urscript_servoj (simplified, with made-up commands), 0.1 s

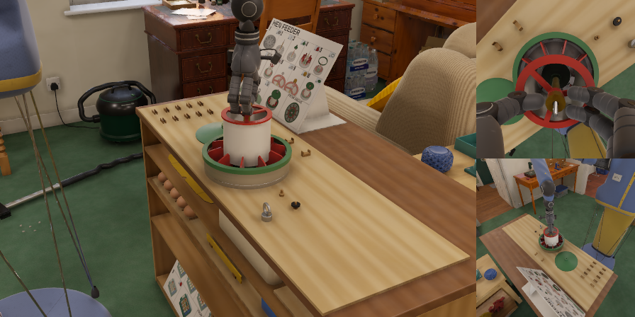R joints 109 45 -126 120 -64 1 -67, 642 -267 181, 0 1 -100, -67 -74 -1, 32, tips 0 -28 158, 15 26 160, -15 26 160. Torso joints 786. Base. Camera 66 -1439 706, 38 81 -46, 90 -43 -1
servoj([1.9100, 0.7887, -2.2071, 2.0962, -1.1132, 0.0137, -1.1717])
rq_move(202)
set_thumb([0.000, -0.028, 0.158])
set_index([0.015, 0.026, 0.160])
set_middle([-0.015, 0.026, 0.160])
set_torso([0.786])
set_base([0.000, 0.000, 0.0000])

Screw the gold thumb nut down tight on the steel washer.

servoj([1.9379, 0.7755, -2.2450, 2.0983, -1.0863, 0.0274, -1.6023])
set_thumb([0.000, -0.028, 0.159])
set_index([0.015, 0.027, 0.160])
set_middle([-0.015, 0.027, 0.160])
set_torso([0.785])
set_base([0.000, 0.000, 0.0002])
